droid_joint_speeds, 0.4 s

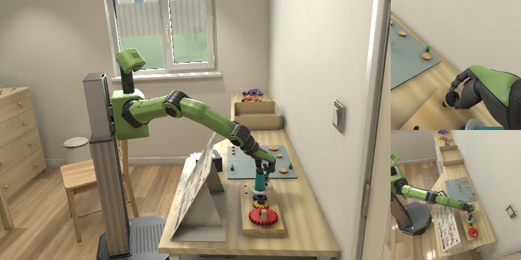R joints -53 127 58 31 131, 579 -564 95, 1 3 -100, 100 -5 1, 4, tips 1 35 125, 28 61 126, 6 45 69, -11 41 61. Torso joints 540. Base. Camera 119 -1747 737, 14 94 -32, 98 -17 -6

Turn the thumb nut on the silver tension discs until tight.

[0.01, 0.00, 0.01, 0.00, 0.00, 1.00, 0.009, 0.002, -0.006, -0.006, 0.002, -0.002, 0.000, 0.000, 0.000, 0.000, 0.000, 0.000, 0.000, 0.000, 0.000, 0.000]
